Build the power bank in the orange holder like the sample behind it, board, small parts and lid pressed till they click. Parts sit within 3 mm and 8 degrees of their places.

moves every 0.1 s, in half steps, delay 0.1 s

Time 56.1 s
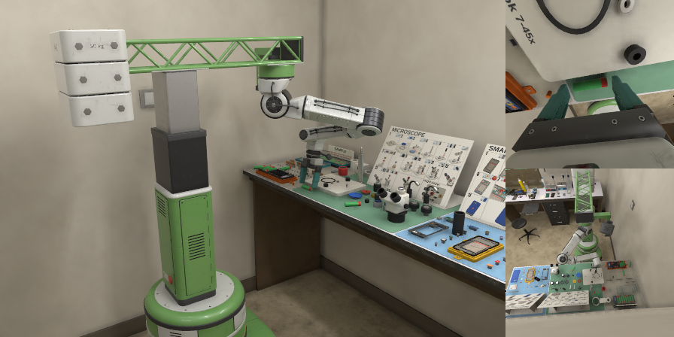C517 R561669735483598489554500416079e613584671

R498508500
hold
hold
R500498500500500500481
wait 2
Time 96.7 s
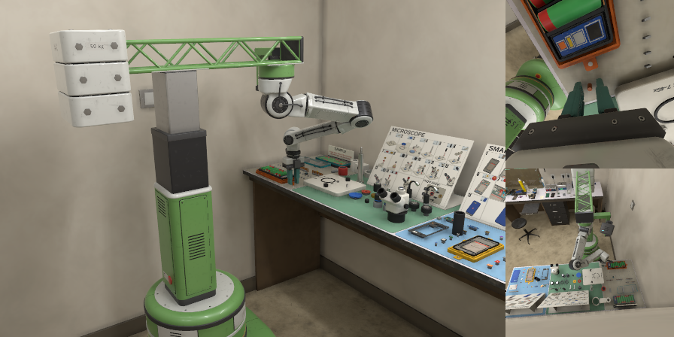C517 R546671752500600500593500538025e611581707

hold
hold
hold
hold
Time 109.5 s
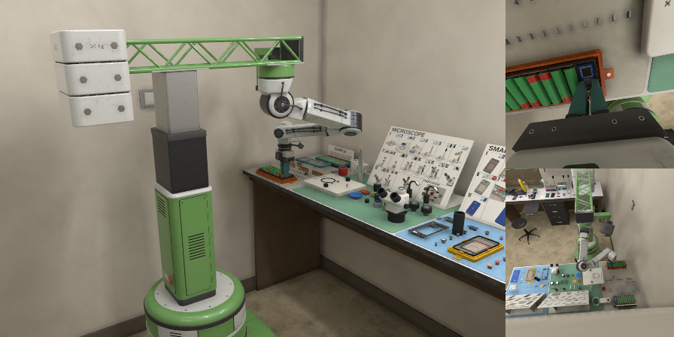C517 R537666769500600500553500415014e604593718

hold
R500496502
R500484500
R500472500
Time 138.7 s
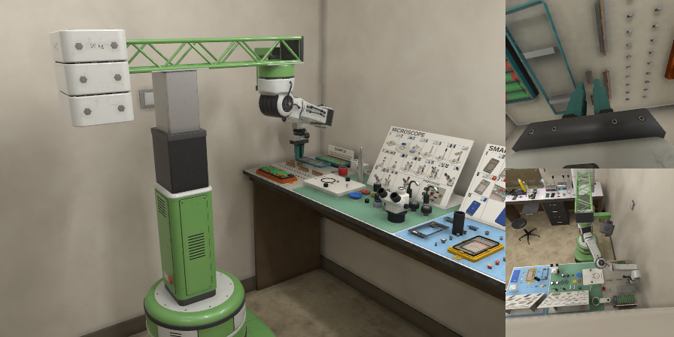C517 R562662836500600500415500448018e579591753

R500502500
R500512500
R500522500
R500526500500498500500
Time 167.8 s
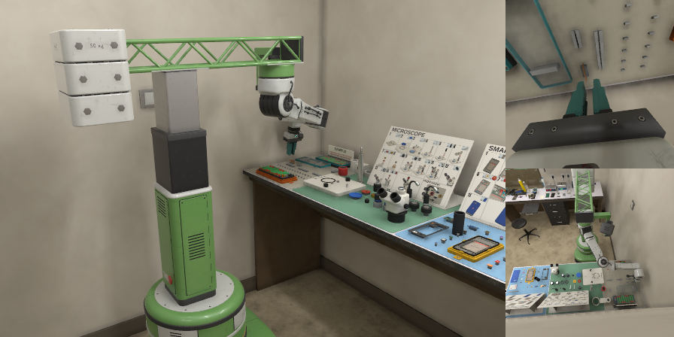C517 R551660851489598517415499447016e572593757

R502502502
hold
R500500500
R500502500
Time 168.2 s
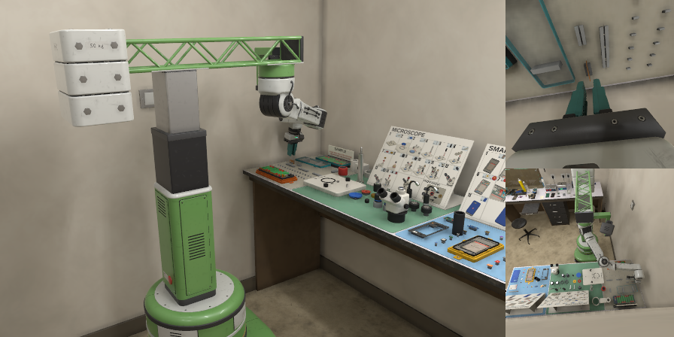C517 R552661852489598518415500447016e572593757

R500512500
R500522500
R500526500
R500524500
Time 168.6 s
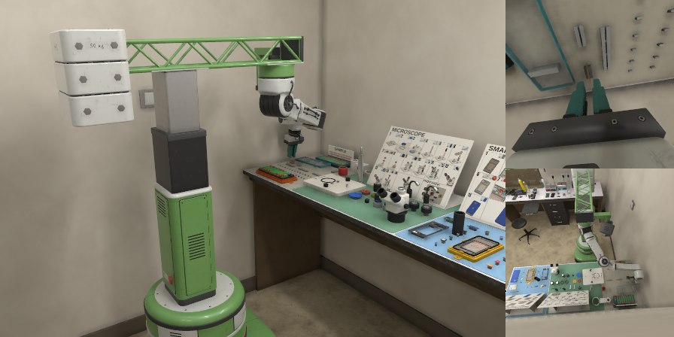C517 R552665852489598518415500447016e570595758

R500520500
R500512500
R500504500
hold
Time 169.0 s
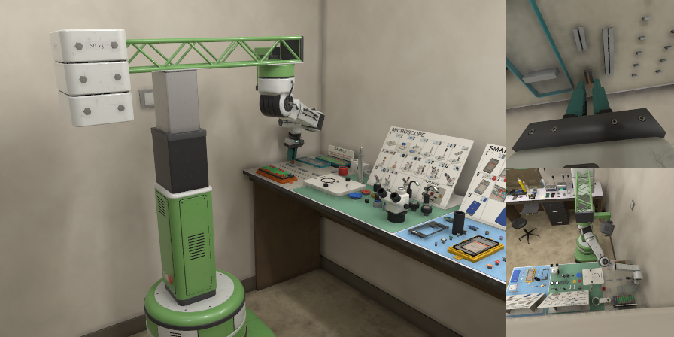C517 R552668852489598518415500447016e569596758

R498500500500500500484
R500500500
hold
hold
hold
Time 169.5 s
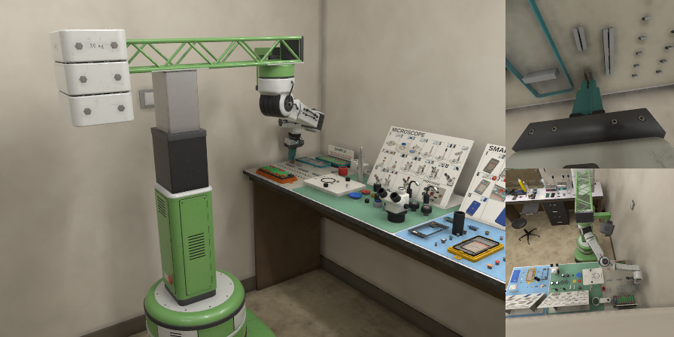C517 R552668852489598518415500447000e569596758

hold
hold
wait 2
R500486500
R500474496
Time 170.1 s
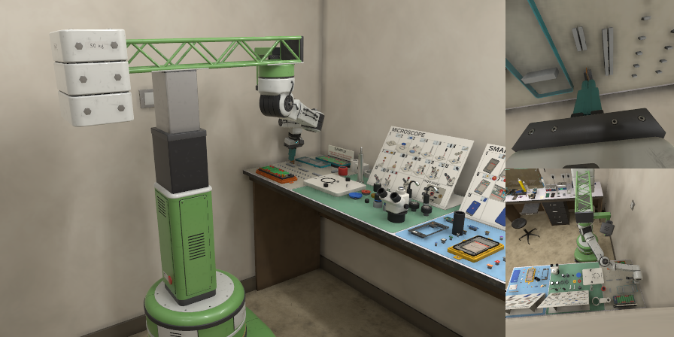C517 R552668852489598517415500447000e569596758

R496470480e532490483
R493474456e553496465
R488478424
R482482398
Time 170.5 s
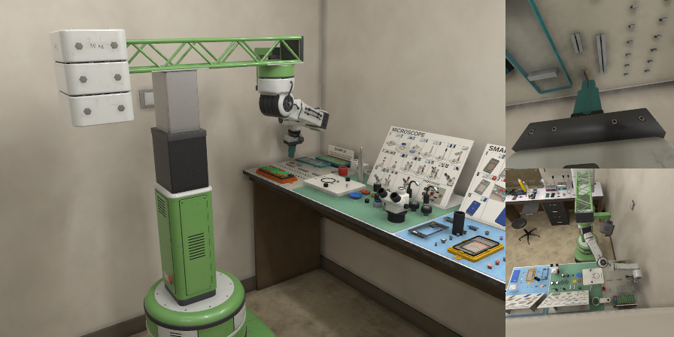C517 R551662846489598518415500447000e580596750

R478484384
R478486382e562522417
R480488382e552520419
R480490382e544520421
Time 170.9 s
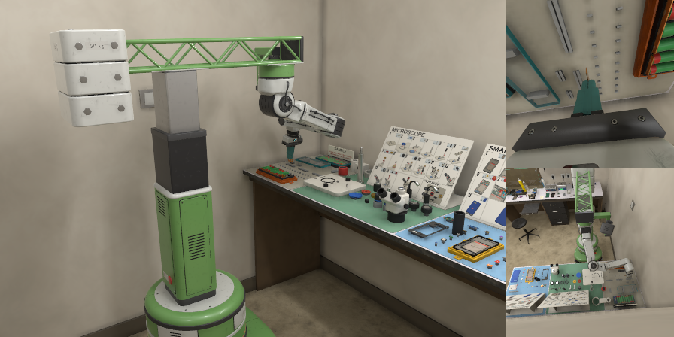C517 R546659822489598518415501447000e593601732

R478490382e538520421
R478490384e532518423
R482494396
R486502414
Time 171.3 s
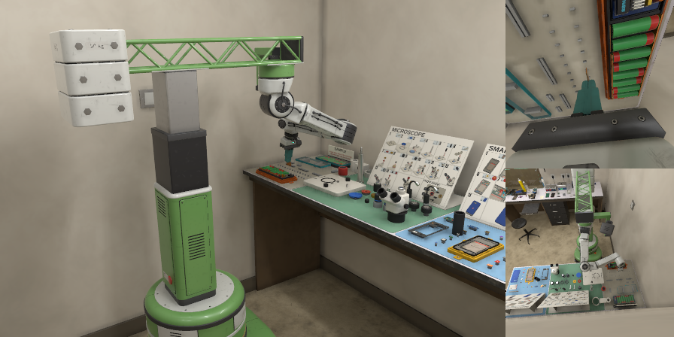C517 R542656797489598518415501447000e600605715

R489508442
R495512468
R496508486
hold
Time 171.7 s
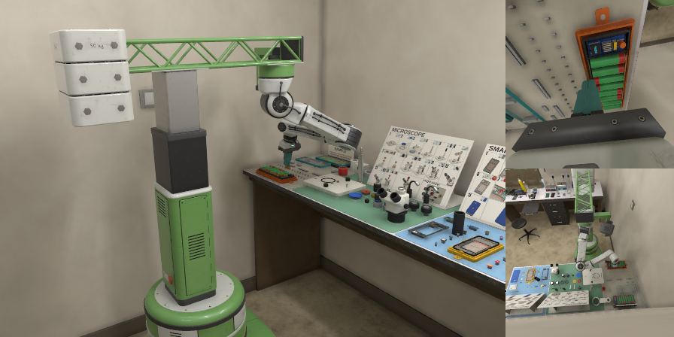C517 R540658786489598518415500447000e601608709

R500500500
hold
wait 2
R502500500
hold
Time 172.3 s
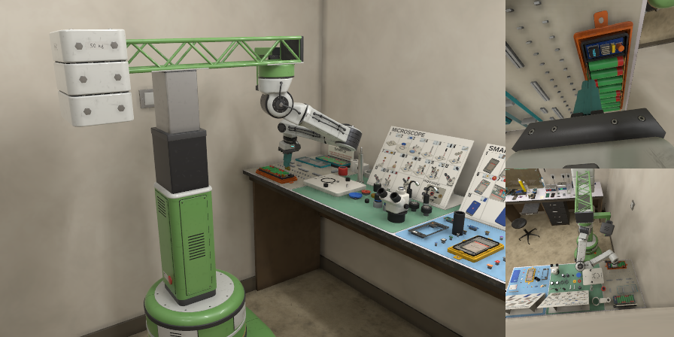C517 R540658786489598518415500447000e601608709

hold
hold
R500504500
R498510500
R498512500
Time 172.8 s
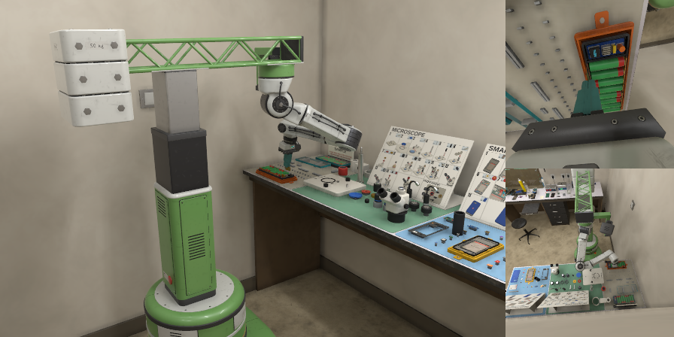C517 R540659786489598518415500447000e601608709

R498510498
R498508496
R496506496
R496508498
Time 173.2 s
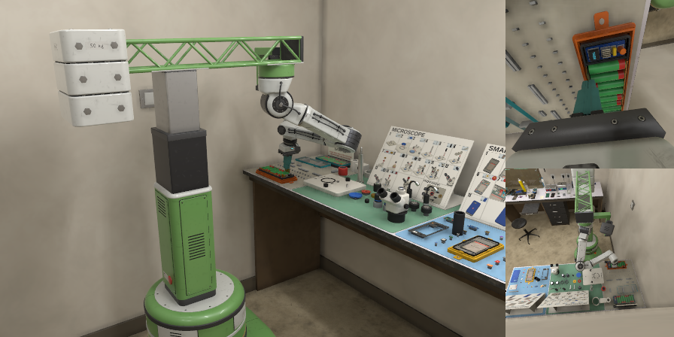C517 R540661785489598518415500447000e600609709

R498510500
R500512500
R500510500500500500512
R500506500
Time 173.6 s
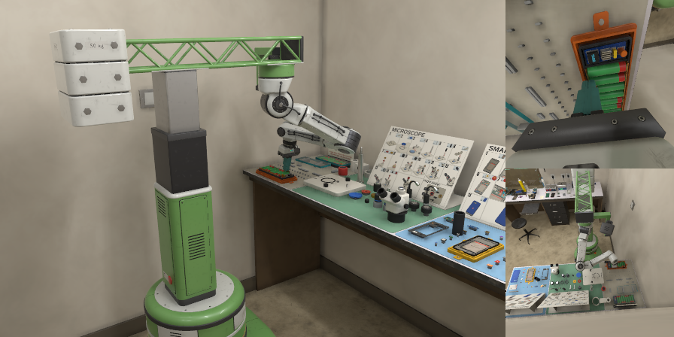C517 R539664785489598518415500447000e599611708

hold
hold
hold
hold
R500488500
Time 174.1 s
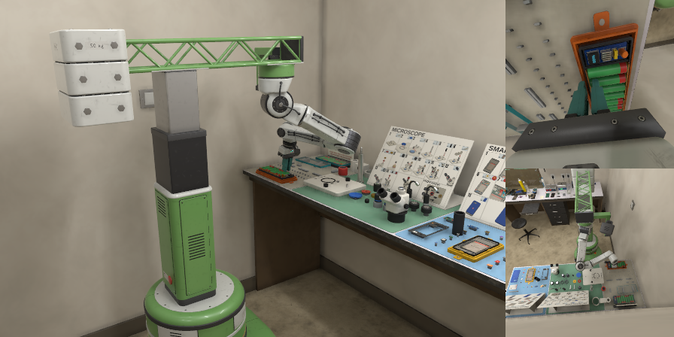C517 R539664785489598518415500447012e599611708

R502478502500500500540
R516476516500500500540
R533478535500500500540e512472514
R555484555500500500540
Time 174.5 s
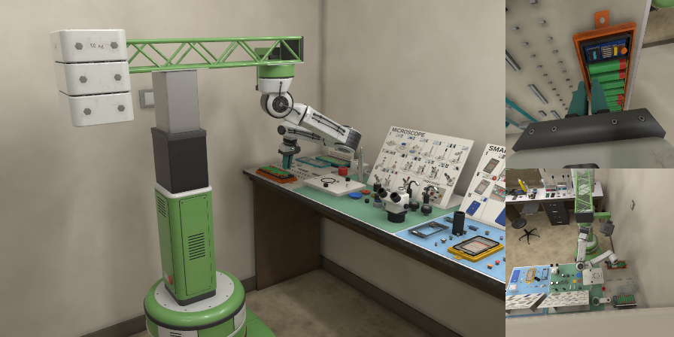C517 R542660788489598518415500447018e601607710

R571490571500498500540
R580496580500498500540
R582496584500498500540
R582496584500498500540e497466544
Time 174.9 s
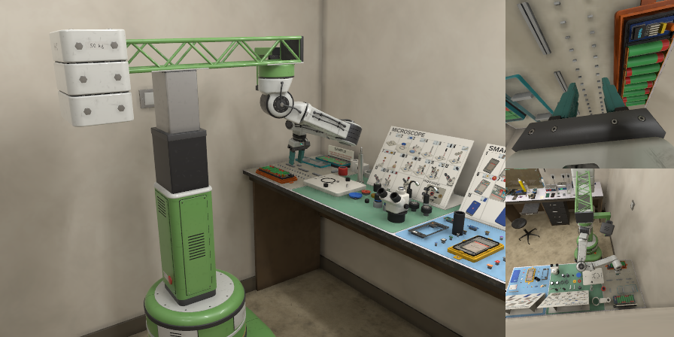C517 R557658803489598517416500446054e601601717

R582498584502498500500e493466548
R582498582502498498500
R578500580
R569502569502498500500
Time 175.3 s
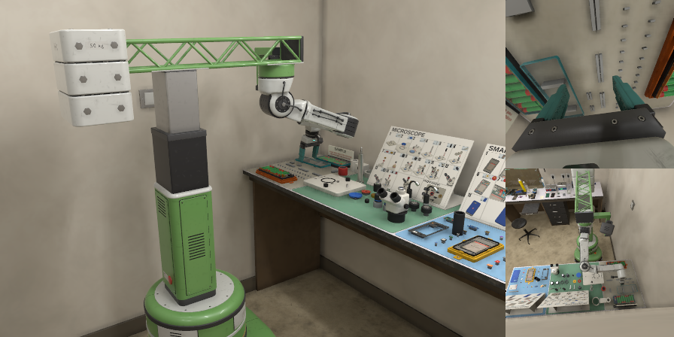C517 R575658821488598517417500445089e598595728

R557506557
R539512537
R520514520500500498500
R508508508
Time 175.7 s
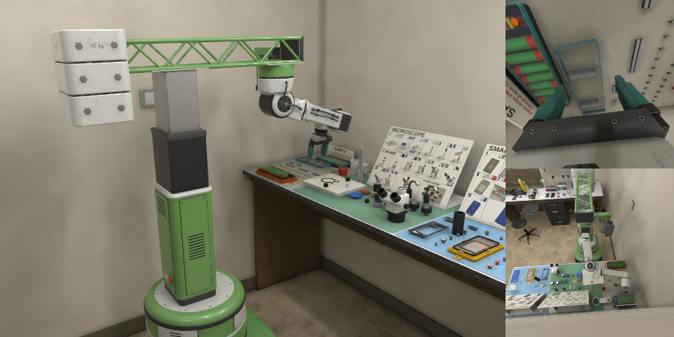C517 R586660831488598517417499444090e594594736

R502502502
hold
hold
R500500500500500500495
hold
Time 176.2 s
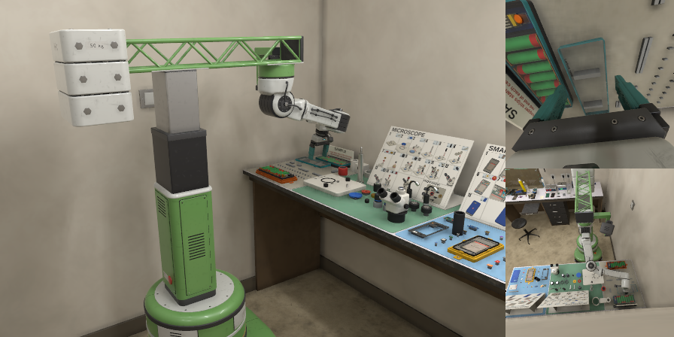C517 R586661832488598517417500444090e594594736

hold
hold
hold
hold
R496500506
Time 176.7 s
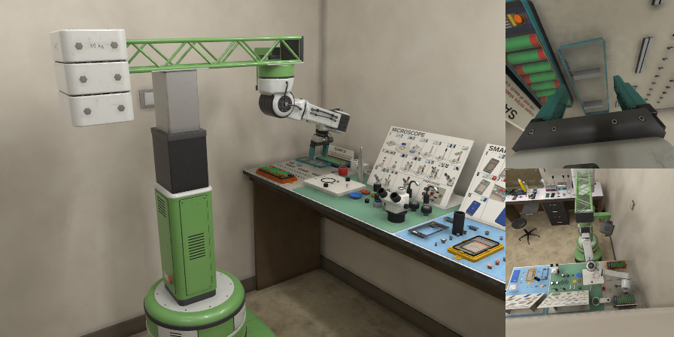C517 R586661832488598517417500444085e594594736

R490504516e490492518
R479508530
R473510539
R473516539
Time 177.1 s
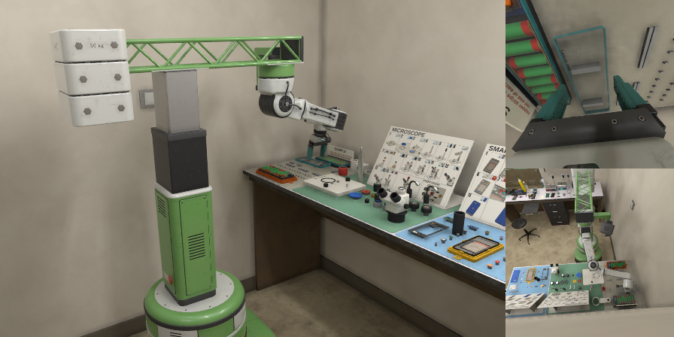C517 R583662838488598517417500444085e589593742

R481520532
R488522520
R494520508
R500516500
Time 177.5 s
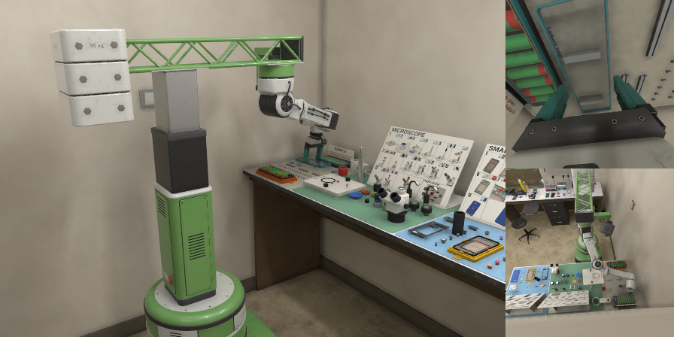C517 R580667842488598517417500444085e583594748

R502512498
R500508500
hold
hold
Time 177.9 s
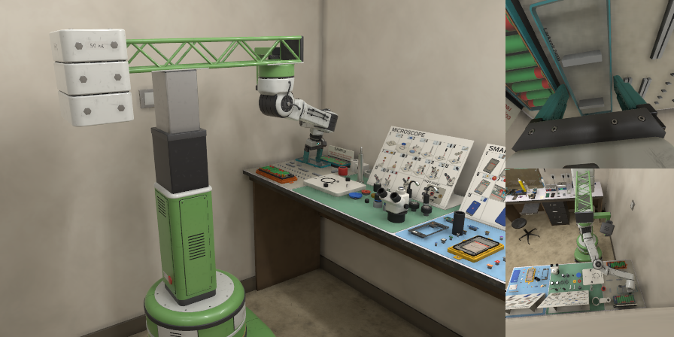C517 R580669842488598517417500444085e582595748

R500498500500500500486
hold
hold
hold
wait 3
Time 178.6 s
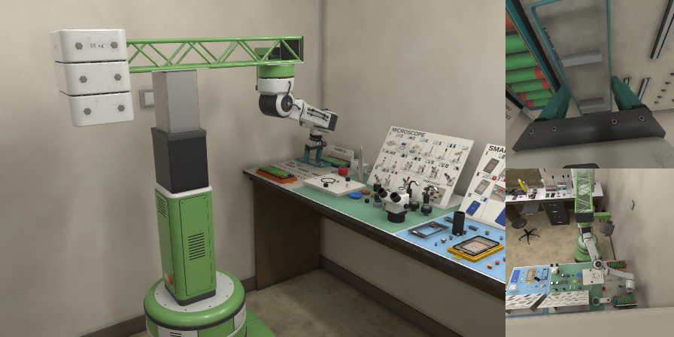C517 R580669842488598517417500444077e582595748

R500500498500500500494
hold
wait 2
R498486500
R496474498500496500500
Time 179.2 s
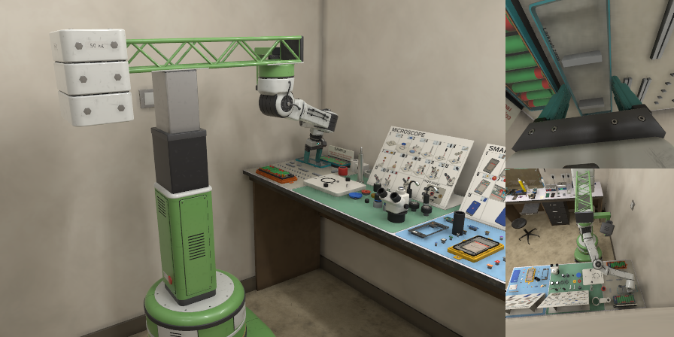C517 R580668842488598517417500444077e583595748

R490470490500482500500
R479474476500462500500e524484483
R463480459500436500500e528486479
R451486445500414500500e524492479
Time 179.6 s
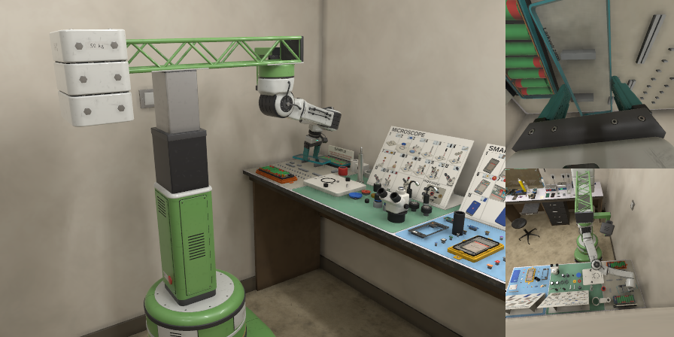C517 R575663837484598513436500423077e588592744

R441492439500402500500e518496484
R441492437500398500500e514492488
R441492437498398500500e510490492
R441492437498398500500e506490498
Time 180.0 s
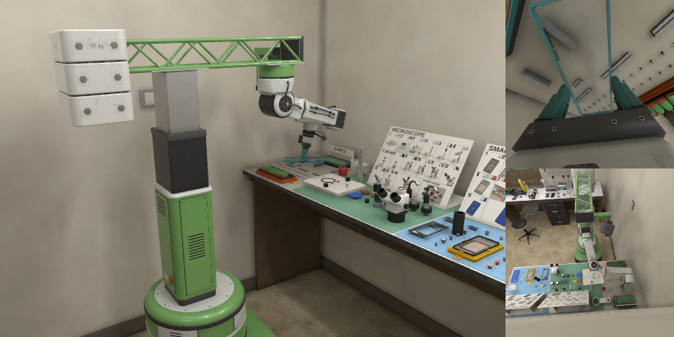C517 R563661824480598499505500400077e591591741

R441494437500398502500e504490502
R441492437500398502500e502488504
R441492437500398500500e500486506
R441492437498398500500e498486508
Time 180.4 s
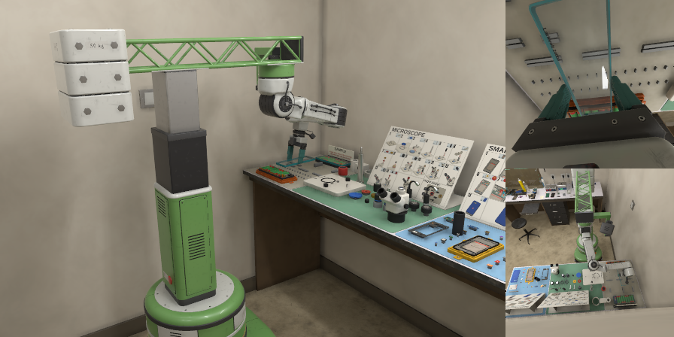C517 R550660811486598486573500431077e592588741

R441492437498398500500e496486510
R441494437500398500500e494484514
R443494439500400500500e492482516
R445494441498404500500e490488516
